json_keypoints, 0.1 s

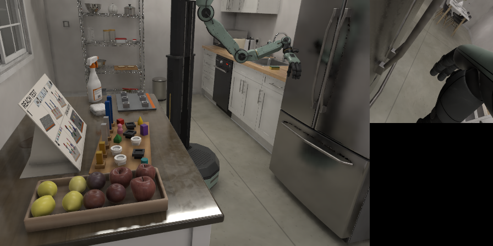R 700 266 1057, 7 -7 -100, 71 -70 10, 100, tips 19 -3 149, 27 116 150, 5 116 150, -16 116 145. Base. Camera 1170 -1781 1462, -52 76 -39, 81 58 4
{"arm": {"points": [691.1, 274.4, 1176.4, 657.1, 308.0, 1051.1, 742.5, 224.6, 1062.9], "thumb": [19.3, -3.2, 148.7], "index": [27.4, 115.7, 150.2], "middle": [5.5, 116.0, 149.8], "ring": [-16.2, 116.5, 145.3]}, "base": [0.0, 0.0, 0.000]}

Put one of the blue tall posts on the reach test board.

{"arm": {"points": [689.1, 274.8, 1177.6, 655.5, 308.4, 1052.2, 740.8, 224.9, 1064.4], "ring": [-16.2, 116.6, 145.2]}, "base": [1.1, 0.0, -0.003]}
